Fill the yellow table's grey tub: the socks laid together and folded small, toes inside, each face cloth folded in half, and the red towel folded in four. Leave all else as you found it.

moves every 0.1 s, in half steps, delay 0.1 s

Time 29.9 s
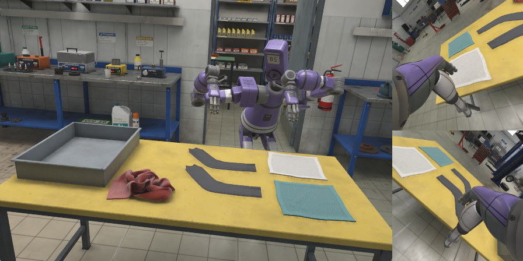C520 R532616665500600500507500400096t515488623i521606624m504606625r487607622e508619738 L630617649500600500493500600096t515512623i521394624m504394625r487393622e704578681

hold
R500496500 L500496500e500504497
R500484500e500490497 L500484500e496512491
R501470502e502478496 L498470501e493510488
R500458503e500464497 L501458502e493498490
R498450501e500454500 L501450502e491488494
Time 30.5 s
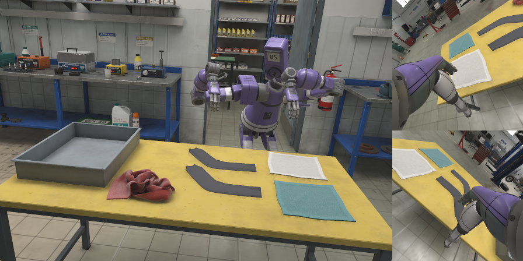C520 R532610665500600500507500400096t515488623i521606624m504606625r487607622e508614737 L630611649500600500493500600096t515512623i521394624m504394625r487393622e702579679

R500440500e499446498 L500442500e488484497
R502446499498500501500e499450498 L500446500e489480498
R500458500e500460500 L500458500e492482499
R500460500e501460502 L500462500497500500500e493480500
R500458500e500456503 L500458500e493478500
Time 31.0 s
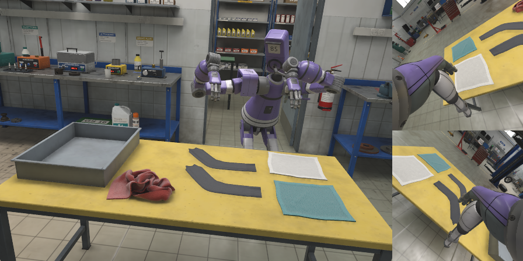C520 R532597665500600499507499400096t515488623i521606624m504606625r487607622e508601737 L630597649500600499493501600096t515512623i521394624m504394625r487393622e700574679

R500458500e500458500 L500458500500500500500e493476500
R500458500e500458500 L500458500e490478500
R499460498e500458500 L499460498e490480500
R499464498e501462502 L499466498e490484500
R500468500e501466502 L500468500e490488500
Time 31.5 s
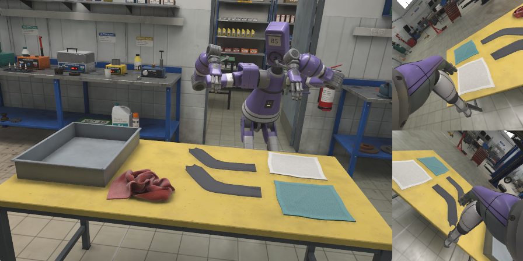C520 R531585665500600499507499400096t515488623i521606624m504606625r487607622e508590737 L630586649500600499493501600096t515512623i521394624m504394625r487393622e698568679

R502478499502500499500e501474502 L500478500e490496500
R502490499e502488499 Le493508498
L500502497502500499500
L500500500
hold
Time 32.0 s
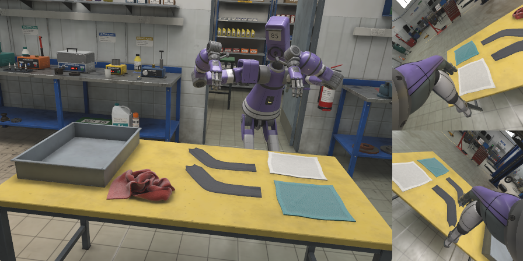C520 R532583665500600500507500400096t515488623i521606624m504606625r487607622e508587737 L630584648501600500493500600096t515512623i521394624m504394625r487393622e696569678

R500498500
hold
Re502506493
Re505512484
Re506516481
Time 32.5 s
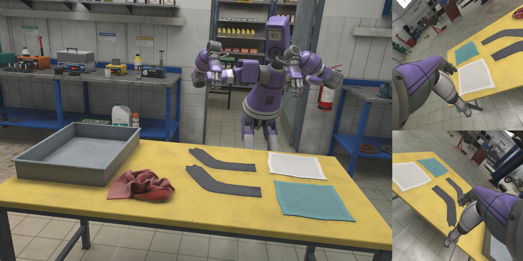C520 R532583665500600500507500400096t515488623i521606624m504606625r487607622e509588736 L630583649501600500493500600096t515512623i521394624m504394625r487393622e696568679

Re506518481
Re508520477
Re511522472
R503502498t500502501i500498501m500497500r500497500e511520472 L503500498t500498501i500502501m500503500r500503500
R523508490500494500500t500508501i500492501m500492500r500492500e502502493 L520510493500506500500t500492501i500508501m500508500r500508500e529498506
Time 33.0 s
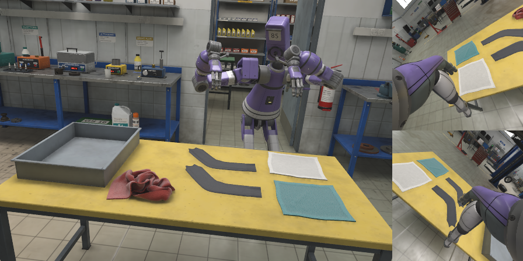C520 R532583665500600500507500400096t515488623i521605624m504606625r487606622e511594729 L631583649501600500493500600096t515512623i521395624m504394625r488394622e696569678

R548518481500488500500t500511501i500489501m500488500r500488500e492478513 L538518487499512498500t500489501i500511501m500512500r500512500e556496515
R572526473500484500500t500512500i500487500m500488500r500488500e489464516 L558524481499516498500t500488500i500513500m500512500r500512500e578492527
R585532466500480500500t500512500i500489500m500488500r500488500e492454509 L569532478499520498500t500488500i500511500m500512500r500512500e587506529
R582530466499480498500t500512500i500489500m500488500r500488500e494454499 L566530478499520498500t500488500i500512500m500512500r500512500e578518531
R574528469499482498500t500514500i500488500m500488500r500488500e503482478 L560528477498518497500t500486500i500512500m500512500r500512500
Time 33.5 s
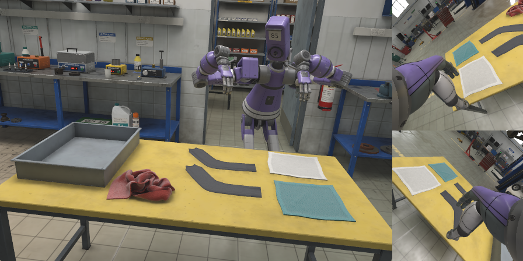C520 R550590657499600500522501402065t515507624i521586626m504587625r488587622e509584731 L645590643502600498509501600065t515493624i521414626m504413625r488413622e715569685

R573528470499482498500t500513500i500489500m500488500r500488500 L557528479498518497500t500487500i500512500m500512500r500512500
R585530463499480498500t500511500i500489500m500488500r500489500 L565530476498520497500t500489500i500511500m500512500r500511500
R594536462499478498500t500501500i500498500m500499500r500494500 L574536475499520498500t500497500i500505500m500505500r500505500
R598536461497478500500t501514498i500491499m500496499r500496500 L578536474499522498500t500498500i500504500m500504500r500504500e557542542
R595536461497478500500t500501500i500497500m500497500 L578536474498522497500t500498500
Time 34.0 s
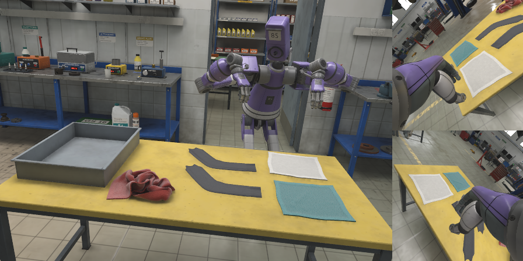C520 R572599648500600500540500408039t515521624i521573625m504575625r488573622e519594711 L663599637504600496527503596039t515481624i521427625m504427625r488426622e731578694

R594536462499478498500t500502500m500498500 L575536473498522497500t500493499i500505499m500503499
R594536462500476500500t501516496i500490498m500493499 L575536473498522497500t499500500i500501500m500501500
R591534461500478500500t500499500i500501500m500499500 L574534475498522497500t500499500i500499500
R594536462499478498500 L576536475498522497500t500501500
R594538462499478498500t499490502 L576536475498522497500
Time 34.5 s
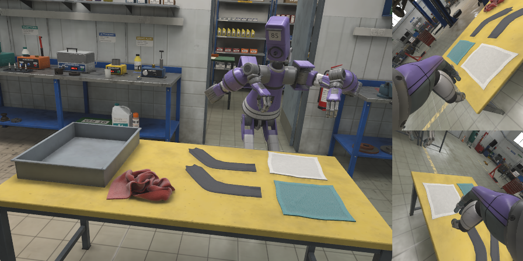C520 R598608637501600500558500419028t515527623i521569625m504570625r488572622e535603694 L684609630506600493547503588034t515478624i521429625m504429625r488428622e742585705

R591536464497478500500 L574534475498522497500
R591536464497478500500 L574534475496522495500
R594536462499478498500 L576538475496524495500
R595536461500478500500 L578536474498524497500
R591536461499478498500 L575536473498522497500
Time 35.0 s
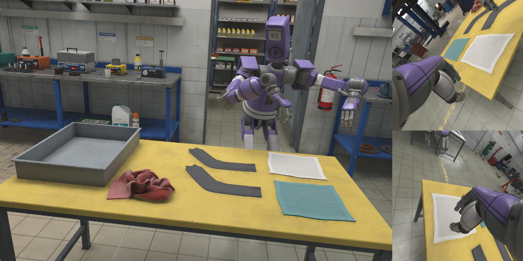C520 R623618627500600500574499433034t515522624i521571625m504571625r488572622e554607683 L704618623507599489564503576034t515478624i521429625m504429625r488428622e745589711

R593536460499478498500 L575536473496522495500e498504497
R591534461499478498500 L572536476496522495500
R589534465497478500500 L572532476498522497500
R583532467497480500500 L566532478499520496500
R564526472499486498500 L554526482499516496500
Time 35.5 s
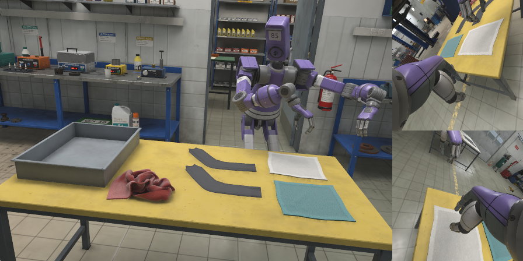C520 R648628617501600499586499449034t515522624i521571625m504571625r488572622e576606676 L724628616508599486578503562034t515478624i521429625m504429625r488428622e742591707

R544518479499490498500 L538516487498512497500
R521508492 L518508494
hold
hold
R499500498
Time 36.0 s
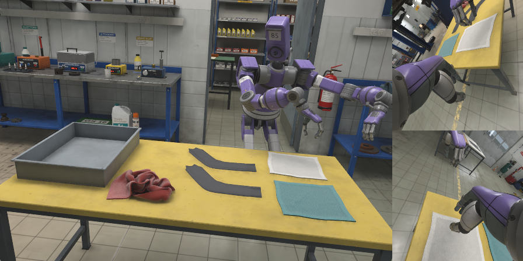C520 R654630615501600499588498453034t515522624i521571625m504571625r488572622e582605675 L729630614508598485582502558034t515478624i521429625m504429625r488428622e740591705

hold
hold
B501499498
B507496491
B517491479
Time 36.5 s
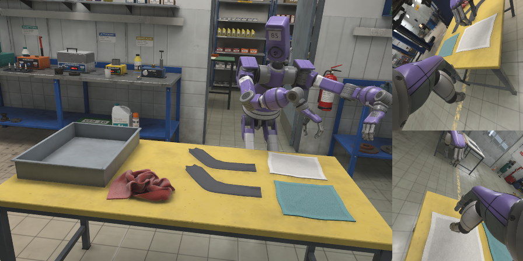C520 R652630614501600498588498452034t515522624i521571625m504571625r488572622e581605674 L727630612508598484582502557034t515478624i521429625m504429625r488428622e739591703

B527485466
B536479455
B543475447
B549471438
B553468432
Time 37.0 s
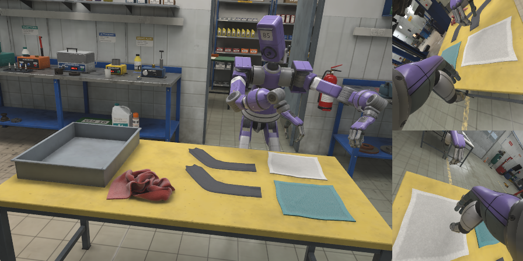C520 R613630592501600498578498438034t515522624i521571625m504571625r488572622e554605665 L687630578505598483591502542034t515478624i521429625m504429625r488428622e715591665

B556466428
B558465426
B557465427
B554466431
B549469436
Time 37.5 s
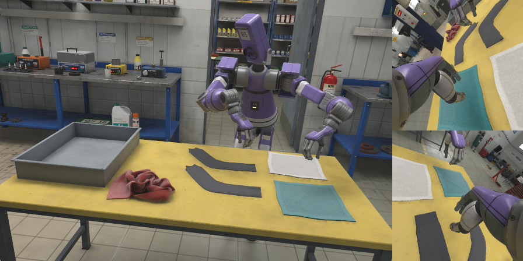C520 R547630573501600498559498419034t515522624i521571625m504571625r488572622e510605659 L614630539501599483599502516034t515478624i521429625m504429625r488428622e665591616

B543475445
B536480454
B528484465
B518489477
B509495488
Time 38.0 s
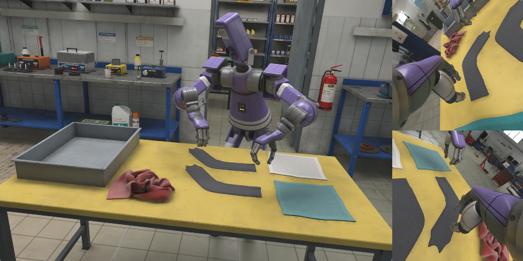C520 R507630571501600498545498411034t515522624i521571625m504571625r488572622e484605662 L568630527498599483600502500034t515478624i521429625m504429625r488428622e630591595

hold
L506498501
hold
hold
hold
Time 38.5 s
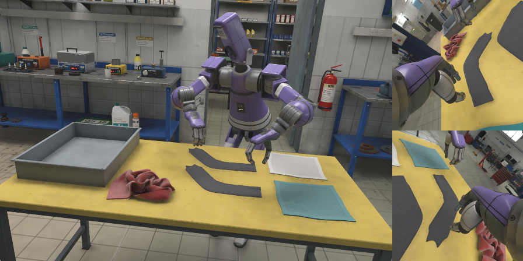C520 R506630571500600498545498410034t515522624i521571625m504571625r488572622e484605662 L567630527498598483600502499034t515478624i521429625m504429625r488428622e629591594

hold
hold
R499524498 L498524501
R496552498 L497552500
R496578498 L497578500500498500500
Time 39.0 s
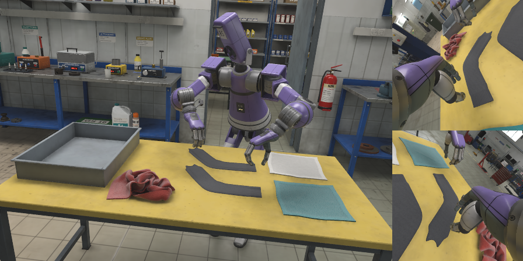C520 R506635571501600498544498410034t515522624i521571625m504571625r488572622e484607663 L566636527498598483600502499034t515478624i521429625m504429625r488428622e629593594

R496586498500498500500 L494586499
R496588498 L496586501500498500500
R496572498 L497572500
R497560500 L500560500
R500546500 L500546500
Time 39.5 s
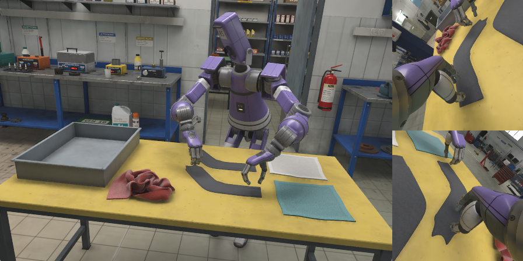C520 R505656570501600499545498411034t515522624i521571625m504571625r488572622e487615665 L565656527498598483600502501034t515478624i521429625m504429625r488428622e625602596

R500538500 L498538501
R500532500 L500534500
R500520500 L500520500
hold
hold
